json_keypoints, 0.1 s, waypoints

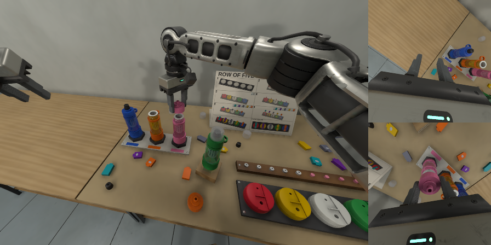R 522 -23 1015, 0 0 -100, -61 79 0, 49. L 459 365 1112, 49 9 -87, 18 -98 0, 39. Base. Head -5 40. Camera 125 -8 1268, 76 -7 -64, -9 -100 0
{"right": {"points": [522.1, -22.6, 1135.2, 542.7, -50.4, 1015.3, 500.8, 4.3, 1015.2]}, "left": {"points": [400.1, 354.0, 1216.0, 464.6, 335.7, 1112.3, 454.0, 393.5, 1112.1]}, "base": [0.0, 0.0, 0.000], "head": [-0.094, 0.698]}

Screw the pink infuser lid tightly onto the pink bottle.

{"right": {"points": [521.5, -24.0, 1104.3, 539.1, -47.8, 984.3, 503.3, -1.0, 984.3]}, "left": {"points": [399.5, 354.3, 1215.8, 464.3, 336.0, 1112.2, 453.8, 393.7, 1112.1]}, "base": [0.0, 0.0, 0.001], "head": [-0.084, 0.698]}
